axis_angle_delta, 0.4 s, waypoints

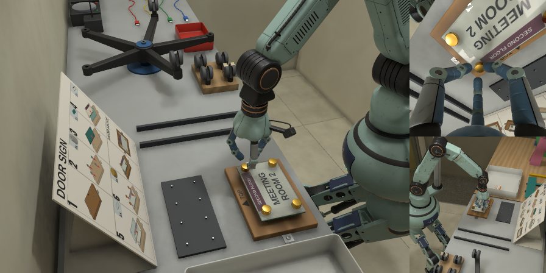R 342 261 82, 0 0 -100, 71 71 0, 25, tips 0 -20 145, 19 9 146, -17 10 145. Base. Camera 330 965 724, 14 -76 -64, -98 -18 1

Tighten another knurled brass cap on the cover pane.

position: -3.8 -1.8 0.3; rotation: 0.00 0.00 1.00 34.0; gripper: 3.0; thumb: 0.0 -0.3 0.1; index: 0.1 0.2 0.1; middle: -0.3 0.1 0.1
base: 0.0 0.0 0.0
